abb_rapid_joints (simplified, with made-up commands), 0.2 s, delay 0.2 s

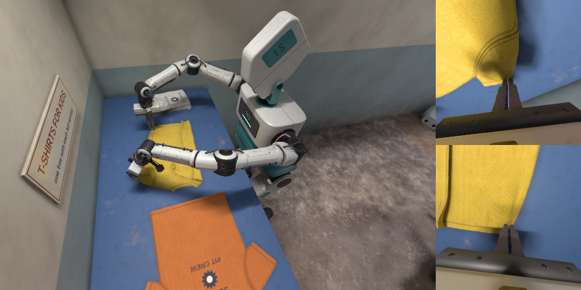R joints 109 31 -120 63 -66 81 -60, 588 -272 14, 0 0 -100, 100 -7 0, 4. L joints 99 3 -111 42 110 -54 4, 717 15 18, 41 -26 -87, 54 84 0, 4. Torso joints 207. Base. Camera 564 619 858, -27 -60 -76, -94 33 8
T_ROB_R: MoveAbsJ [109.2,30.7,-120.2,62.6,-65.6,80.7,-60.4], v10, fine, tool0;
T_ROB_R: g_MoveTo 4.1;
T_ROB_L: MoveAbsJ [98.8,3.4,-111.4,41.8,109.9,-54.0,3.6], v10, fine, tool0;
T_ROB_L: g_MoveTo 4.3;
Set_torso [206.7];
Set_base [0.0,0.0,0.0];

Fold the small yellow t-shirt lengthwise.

T_ROB_R: MoveAbsJ [112.2,34.1,-121.0,70.9,-68.8,76.9,-56.1], v200, fine, tool0;
T_ROB_R: g_MoveTo 0.0;
T_ROB_L: MoveAbsJ [102.0,5.7,-111.1,47.4,108.3,-54.2,6.8], v150, fine, tool0;
T_ROB_L: g_MoveTo 6.1;
